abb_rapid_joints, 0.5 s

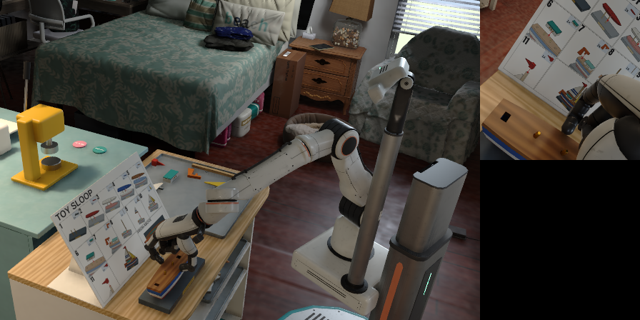R joints -80 25 84 -54 63 57, 271 658 76, -2 1 -100, 91 41 -1, 30, tips 22 32 157, 23 102 158, 9 64 89, -15 61 79, -31 60 72. Torso joints 405. Base. Camera -617 1375 1070, 59 -65 -48, -70 -71 9
MoveAbsJ [-79.9,25.4,83.9,-53.6,62.8,56.8], vmax, fine, tool0;
g_MoveTo 30.3;
Set_thumb [22.3,31.7,157.0];
Set_index [22.9,102.2,158.0];
Set_middle [8.8,64.3,89.1];
Set_ring [-14.7,60.8,79.3];
Set_little [-31.4,59.7,72.1];
Set_torso [405.2];
Set_base [0.0,0.0,0.0];

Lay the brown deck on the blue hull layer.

MoveAbsJ [-79.9,25.5,84.0,-53.5,62.7,56.8], vmax, fine, tool0;
g_MoveTo 39.0;
Set_thumb [20.4,25.1,169.1];
Set_index [21.4,108.6,170.7];
Set_middle [8.8,63.3,94.1];
Set_ring [-14.7,59.8,81.3];
Set_little [-31.4,58.7,74.1];
